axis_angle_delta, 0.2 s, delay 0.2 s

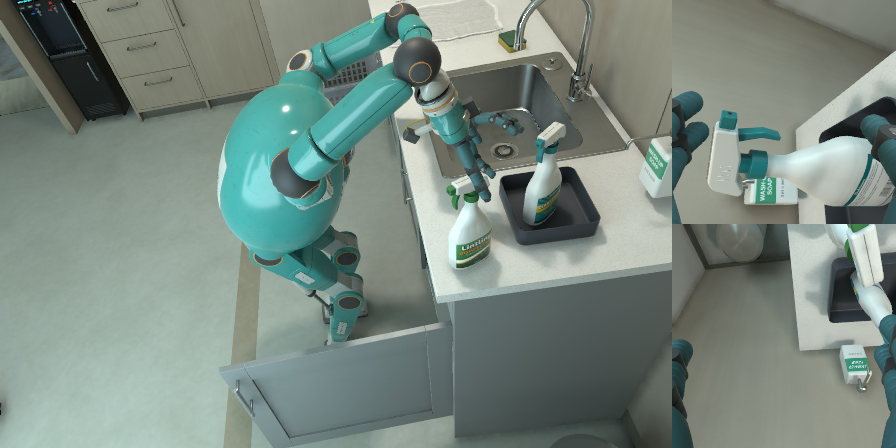R 410 -497 1296, 40 -6 -92, 8 100 -3, 126, tips 0 -75 146, 12 74 147, -12 74 147. L 517 -300 1142, 54 -81 -23, -36 3 -93, 110, tips 0 64 146, 12 -64 147, -12 -62 146. Camera 225 -1185 1933, -8 68 -73, 98 -6 -17

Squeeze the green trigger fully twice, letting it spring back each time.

right position: 0.0 0.0 0.0
left position: -3.9 -1.8 1.6; rotation: -0.31 0.86 0.41 24.3; gripper: 11.0; thumb: 0.0 0.1 0.0; index: 0.0 -0.1 0.0; middle: 0.0 0.0 0.0
